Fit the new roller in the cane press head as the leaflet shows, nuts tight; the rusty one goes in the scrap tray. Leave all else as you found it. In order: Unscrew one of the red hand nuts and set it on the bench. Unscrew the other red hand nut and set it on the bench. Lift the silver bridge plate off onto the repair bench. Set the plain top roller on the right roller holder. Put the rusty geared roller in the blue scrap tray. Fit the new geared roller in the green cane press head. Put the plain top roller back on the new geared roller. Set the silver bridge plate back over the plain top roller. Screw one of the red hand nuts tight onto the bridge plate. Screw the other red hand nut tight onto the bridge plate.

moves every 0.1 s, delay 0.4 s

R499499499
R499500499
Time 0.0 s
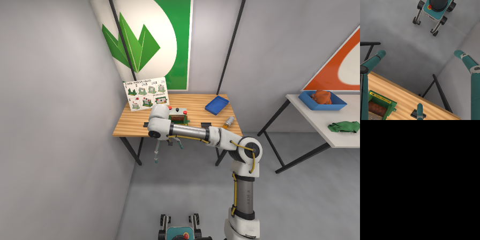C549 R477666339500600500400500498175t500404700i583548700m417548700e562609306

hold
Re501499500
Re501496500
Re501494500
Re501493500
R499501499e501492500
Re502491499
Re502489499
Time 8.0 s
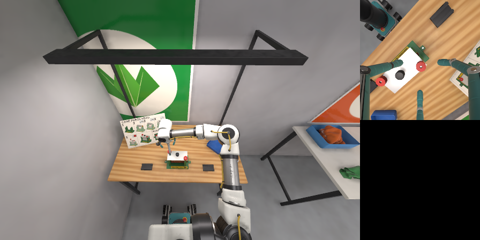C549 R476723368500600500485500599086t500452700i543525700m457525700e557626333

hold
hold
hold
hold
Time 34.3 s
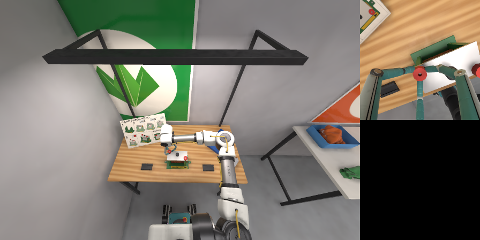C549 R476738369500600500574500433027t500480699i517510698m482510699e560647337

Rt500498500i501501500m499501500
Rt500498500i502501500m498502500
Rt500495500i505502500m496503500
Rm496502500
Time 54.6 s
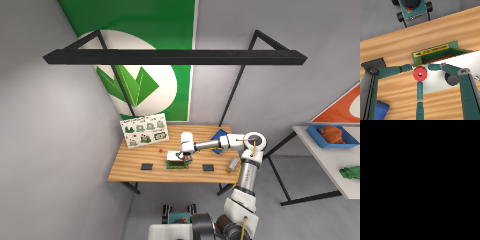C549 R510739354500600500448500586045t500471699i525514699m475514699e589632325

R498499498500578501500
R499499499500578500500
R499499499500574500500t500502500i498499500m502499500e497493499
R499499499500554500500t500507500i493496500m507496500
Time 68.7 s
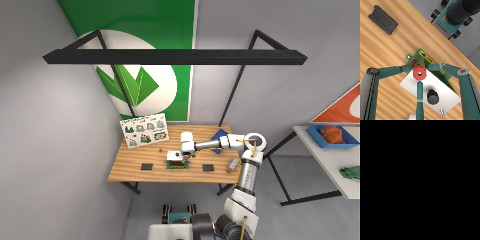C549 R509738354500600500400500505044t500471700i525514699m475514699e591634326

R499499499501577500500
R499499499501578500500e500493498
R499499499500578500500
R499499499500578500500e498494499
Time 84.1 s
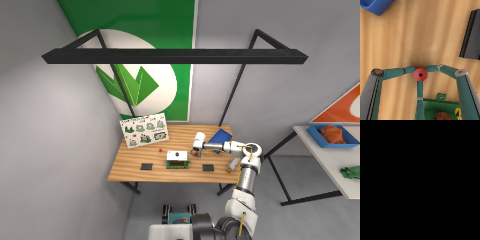C549 R537774378500600500461500408032t500480699i520512699m480512699e599658324

Rt500498500
hold
hold
R499489499
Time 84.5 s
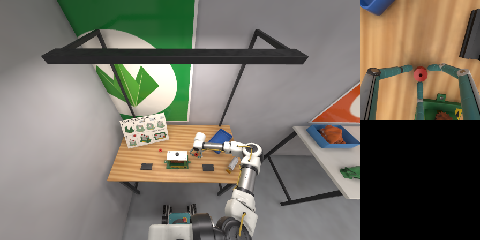C549 R537774378500600500461500408044t500472699i524514699m475514699e599658324

R498478499500503500500
R496461498500513500500
R492448497500526500500e504474496
R486439494500536500500
R479436492500542500500
R471438488499544500500
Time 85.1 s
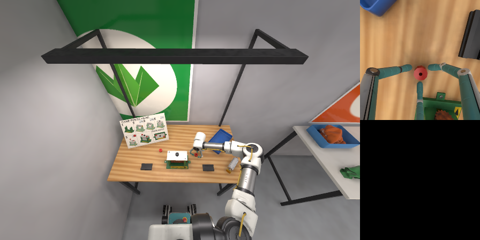C549 R537770378500600500459500409044t500472699i525514699m475514699e600656323

R465442486499545500500e487469503
R459446484499545500500
R453450482499544500500
R449455480499544500500
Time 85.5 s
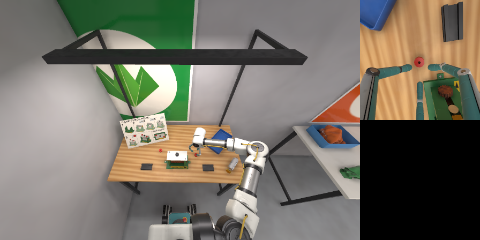C549 R533752377500600501427500431044t500472699i525514699m475514699e600646322

R445461479500545500500e467473510
R442468478500545500500e462474511
R440477477500545500500e459477511
R446495479500542500500e461488512
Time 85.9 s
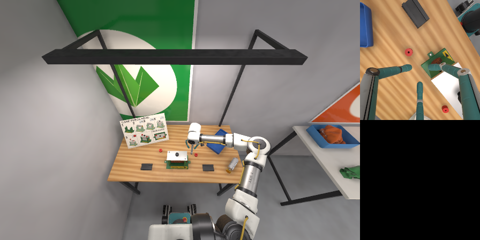C549 R520735372500600500403500475044t500472699i525514699m475514699e593637325

R456513483500537500500e466499512
R472525489499526500500e478510511
R486529494e489514508
R495524498500505501500e497513505
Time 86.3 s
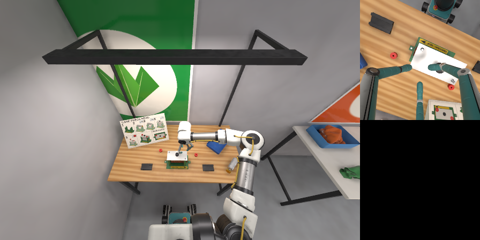C549 R501725365500600501403500525044t500472699i525514699m475514699e580629328

R499518498t500502500i498499500m501499500
Rt500508500i493496500m506497500
Rt500511500i490494500m509495500
R499500499t500510500i491495500m509495500
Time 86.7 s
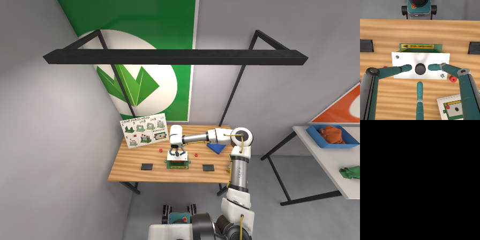C549 R493734362501600500414501552044t500472699i525514699m475514699e574631331

Rt500499500i496498500m503498500
Rt500504499i495497498m504498499
Rt500514495i484490493m515491494
Rt500523492i473484488m526485489
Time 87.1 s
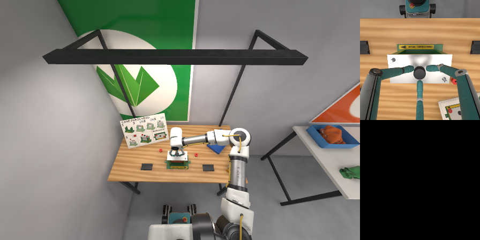C549 R493736362500600500414500552027t500480699i517510700m482510699e574633332

Rt500526490i470482486m529483487
hold
Rt500524491
Rm528482487
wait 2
R499494499
R499489499
R499484499
R499482499
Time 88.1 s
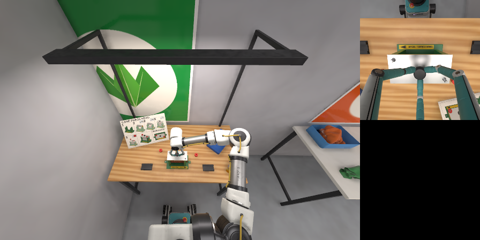C549 R493736362500600500414500551023t500482698i515509699m484510698e574633332

R499480498
R499480499
R499476500
R499472502
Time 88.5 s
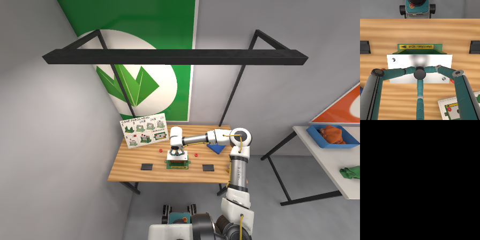C549 R493733362500600500414500551023t500482698i515509699m484510699e574631331

R499465513e498487496
R499464527e493489498
R499478543e487500504
R499499553e481513510
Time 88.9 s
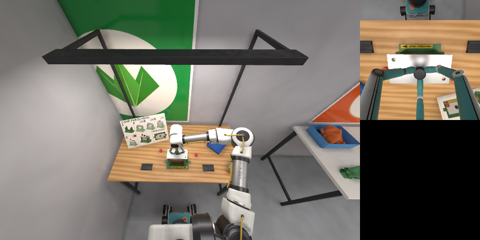C549 R493726362500600500414500552023t500482698i515509699m484510699e575628330

R500522556e478525514
R500537553e477532515
R501547546t500523492i471480486m528481487e477537515
R500553540e477540514
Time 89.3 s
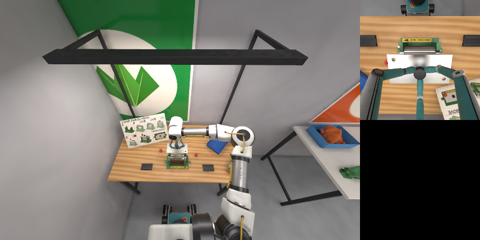C549 R493719374500600500414500551023t500482698i515509699m484510699e571627331

R500558533e479543512
R500561527e479542510
R500562519
R500559512
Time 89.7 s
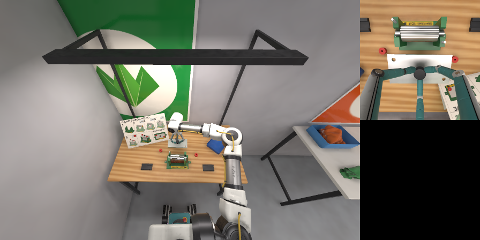C549 R493733390500600499414501551023t500482698i514509699m484509699e564638335

R499550505
R499538502
R499525499
R500515499e495510501
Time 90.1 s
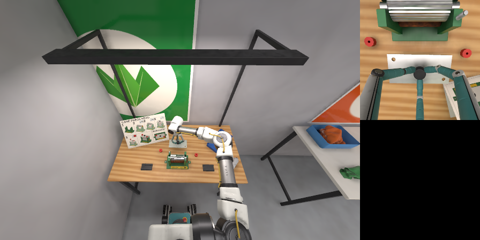C549 R494754398500600499414501552023t500482698i514509699m484509699e557652338

R499507498
hold
hold
hold
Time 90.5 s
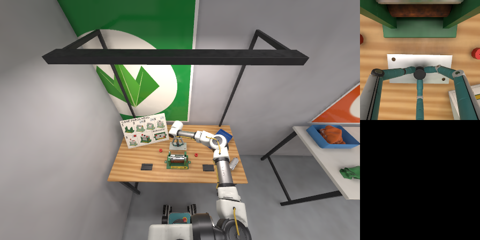C549 R494765399500600500414500551023t500482698i514509699m484509699e556659338

R499500499t500518494i479485490m522486490
Rt500506498i493495497m508495497
Rt500499500i501500500m499500500
Rt500499500i501501500m499501500
Rt500499500i501501500m499501500
Rt500498500i501501500m498501500
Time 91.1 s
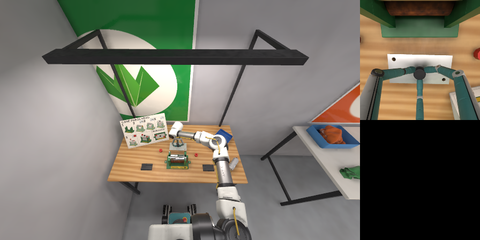C549 R493766399500600500414500552023t500482698i514509699m484509698e555659339

Rt500495500i506503500m495503500
Rt500492500i508504500m494504500
hold
hold
Rt500500501m499500501
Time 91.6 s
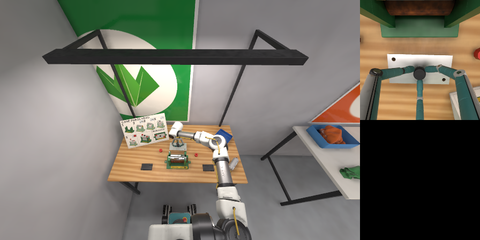C549 R493766399500600500414500552032t500477699i518511699m480511699e555659339

hold
hold
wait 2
R499489499
R499479498500501500500t500497500i502501500m498501500
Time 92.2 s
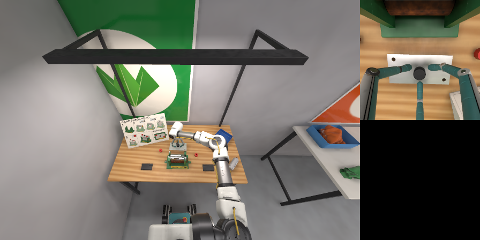C549 R493766399500600500414500551044t500471700i525514699m475514700e555659339

R499469495498508500500t500492500i507504500m493504500
R500465490496515500500t500487500i512507500m489507500
R499465486494521499500t500484500i514508500m486508500e502480498
R499467481494523499500t500487500i512507500m488507500e503479499
R498468478494523498500e504480498
R499470476494523498500e506482498
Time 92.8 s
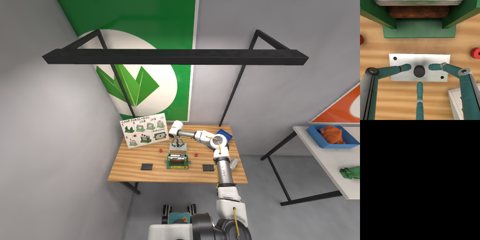C549 R493760398500600499416500555055t500465700i529517699m470517700e557655338

R499471474493523498500e505480497
R499472474493524497500e506482496
R498473472493524497500e505483497
R498473471493523496500e506483496
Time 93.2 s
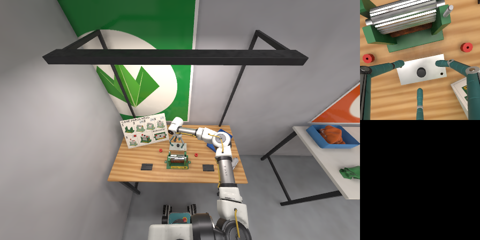C549 R493750392500600493433505574086t500450700i543525699m457525700e559648338

R498474470493523496500e505482496
R499476469493523496500e506483496
R499479468493523495500e506483495
R499482468493523495500e506485495
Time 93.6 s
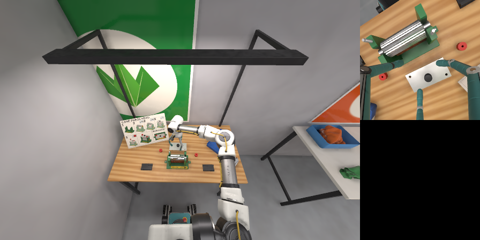C549 R493740383500599486456513589087t500450700i543525699m456525700e561641336

R499491471494521495500
R498499475494519495500
R499503484496513497500
hold
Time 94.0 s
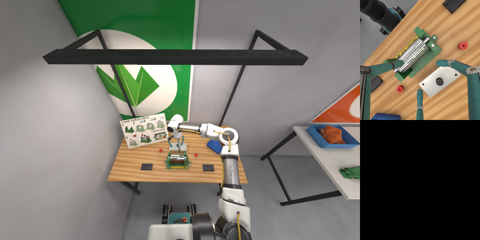C549 R493733373500598478481521596087t500450700i543525699m456525700e563635335

R499501496
hold
hold
hold
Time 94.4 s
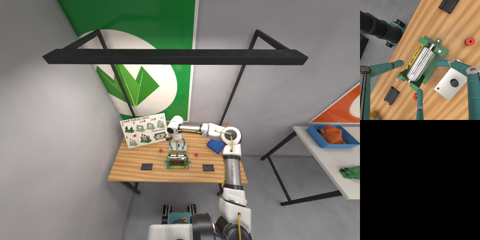C549 R493732366500596473501527596087t500450700i543525699m456525700e564633334

R499506499
R499514499
R499524499500499499500
R499530500e494516505
R499534499e494518505
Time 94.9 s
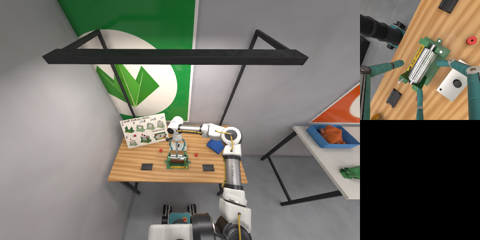C549 R493732365499596472502528596087t500450700i543525699m456525700e564633334

R499535499e494519505
R499534498e496519504
R499532499
R499526499
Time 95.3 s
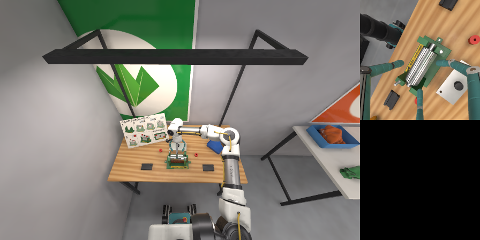C549 R493741365500596472501528596087t500450700i543525699m456525700e562638336

R499521499
R499512499
hold
hold
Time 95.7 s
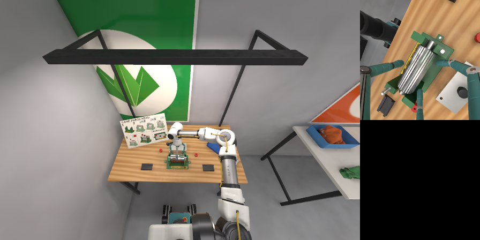C549 R493752365500596472501528596087t500450700i543525699m456525700e561644337

Ri499500500m501500500
Rt500505499i494496499m506496499
Rt500502500i498499500m502499500
R499499498t500503500i497498500m503498500
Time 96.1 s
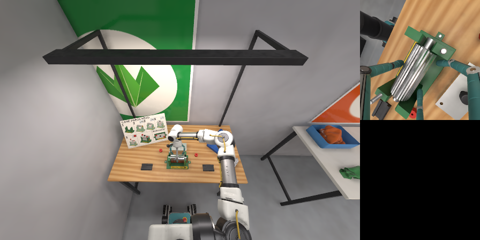C549 R493756365500596472501528596087t500450700i543525699m456525700e560646337

Rt500508499i492495499m509495499
R499498497t500501500i500500501m501500500
Rt500504500i495497500m505497500
R499498498t500508499i491495499m508495499
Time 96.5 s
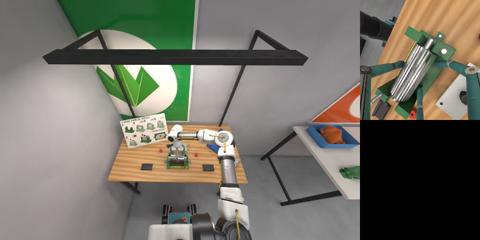C549 R493756365500596472501528596080t500453700i540523699m460523700e561646337

R499499497t500511499i488493498m512493498
R499498497t500513498i488493497m513493497
R499498498t500508499i496498499m504498499
R499498498t500510498i494496499m505496499
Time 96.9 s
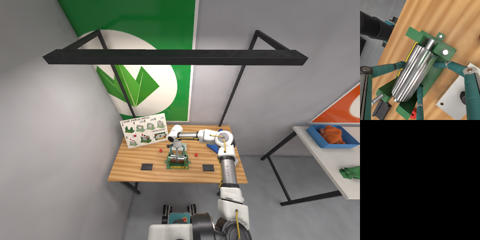C549 R493756365500596472501528596065t500458699i532519699m468518699e561646337

Rm505496499
R499498498t500517498i488492498m511492498
R499497498t500517498m511492498
Ri490491497m510491497
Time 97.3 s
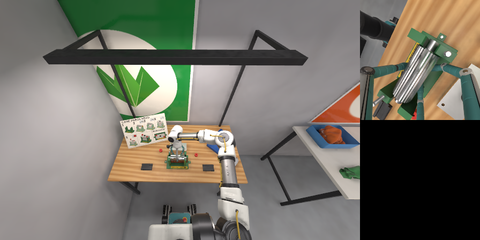C549 R493756364500596472501528596049t500462699i524515697m477515697e561646337

R499497499t500514498i495492498m505492498
Rt500510498i499494499m501494499
Rt500514498i494492498m506492498
Rt500515497i493491497m507491497
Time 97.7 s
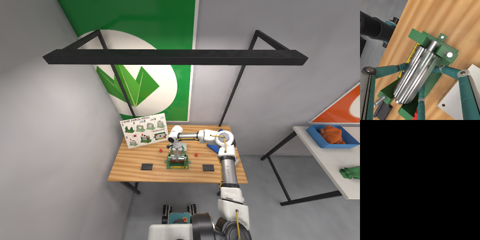C549 R493756363500596472501528596042t500465699i518516697m482516698e561646337

hold
hold
R499497499
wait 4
R499496499
hold
hold
R499487499
R499477499
R499464499e505482496
R499455499e506476494
R500447499501500500500e507472493
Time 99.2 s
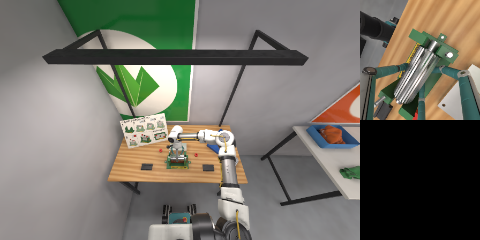C549 R493756363500596472501528596042t500466699i518516697m482516698e562645337

R503440498502500500500e511469491
R512436496503500500500e519465487
R524437493504500500500e531464482
R542452489505500500500e544470478
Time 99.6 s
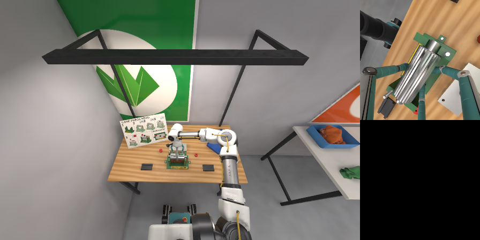C549 R493746363500596473501527596042t500466699i518517698m482517698e564638335

R556471487505500500500e555480475
R565493485505500500500e560491473
R567508485505500500500e559500473
R565520485505500499500e556507473
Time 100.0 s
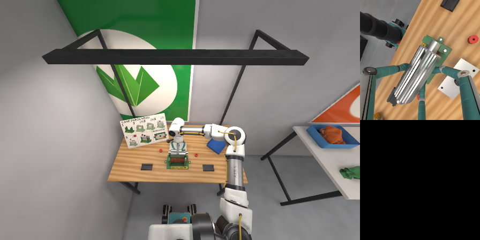C549 R498727362500597477501523597042t500466699i518517698m482517698e573626329

R562527486505500499500e552513474
R559532486505500499500e549517474
R556535486505500499500e551528473
R555538486506500499500e551537471
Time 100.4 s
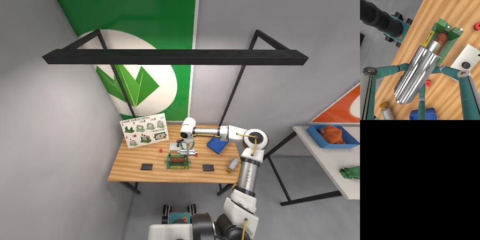C549 R518726358500599483501517599042t500466699i518517697m482517698e593624320

R553541487506500500500e551545468
R551544488506500500500e546549467
R548546488506500500500e542552465
R542548489506500499500e533546469
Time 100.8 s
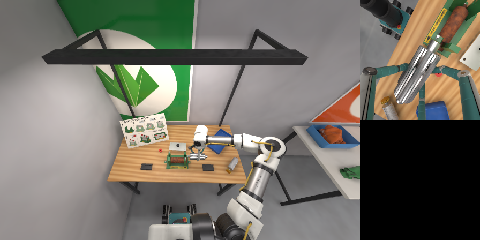C549 R538738355500599489501511599042t500466699i518516698m482517698e609632312

R534548491505500499500e524543475
R521542493e515535484
R510534496502500500500
R502523498
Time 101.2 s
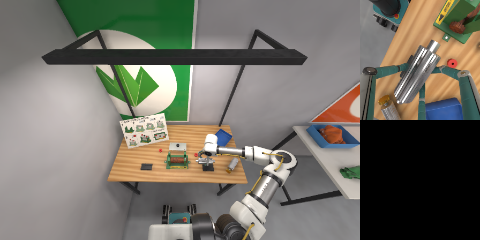C549 R554754352500600496501504600042t500466699i518516697m482516698e622648301

R499513499
R498505498
hold
R499497498
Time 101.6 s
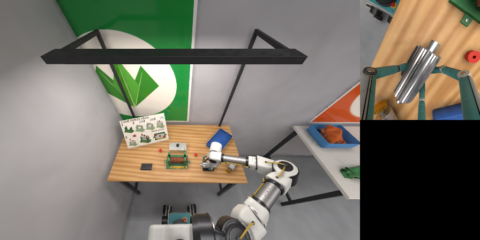C549 R561768350500600499501501600042t500466699i518516697m482516698e625657298

hold
hold
hold
hold
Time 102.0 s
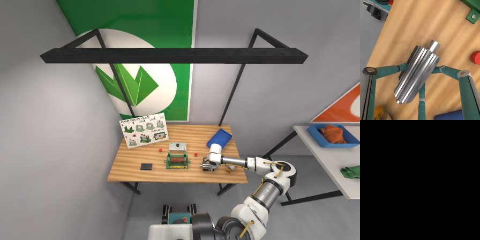C549 R561771350500600500501500600042t500466699i518516697m482516698e625658298

R499496499
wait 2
R498499499t500512497i496492498m504492498
Rt500501499i507498500m493498500
Rt500490500i520505502m480505502
Rt500486501i523508502m477508502
Rt500487500i520509501m480509501
Rt500494500i508504500m492504500
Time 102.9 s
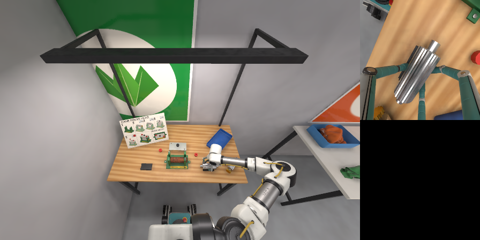C549 R562772351500600500501500600043t500466699i518517698m482516698e625659298

Rt500499500i502501500m498501500
Ri499500500m501500500
Rt500501500
hold
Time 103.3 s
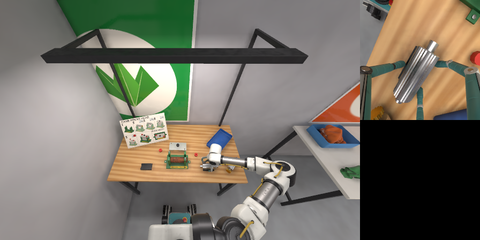C549 R562771351500600500501500600086t500450699i543525699m457525699e625659299

hold
R499490499
R499480499
R499468499
R496461499t500499500i501500500m499500500
R485456502498500500500
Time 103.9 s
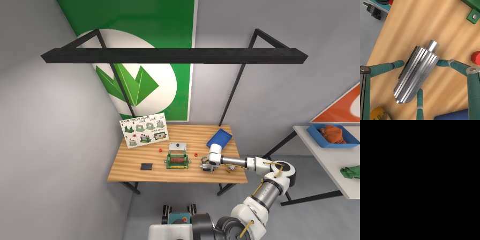C549 R562771351500600500501500600086t500451699i543525699m457525699e625658299

R471454505496500500500e486478517
R457456509494500499500e475476531
R448458512493500499500e465475539
R442462513493500500500e460478541
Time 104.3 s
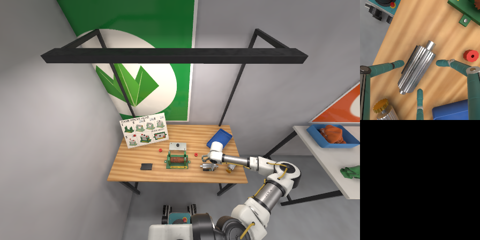C549 R561760351500600500502500600087t500450699i543525699m456525699e626655297

R440465512493500500500e458480539
R439466512493500500500e454482538
R438468512493500500500e451486537
R437470513493500500500e448487535
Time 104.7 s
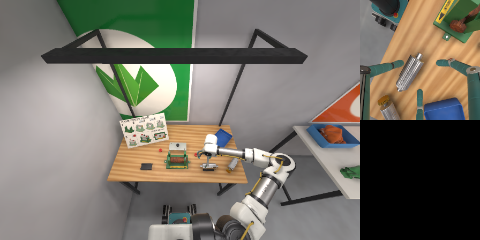C549 R543745355500600492501508600087t500450699i544525699m456525699e616647308

R436472514493500500500e447490532
R435475513494500500500e444493530
R434478513494500501500e441496528
R435484513494500501500e441501525
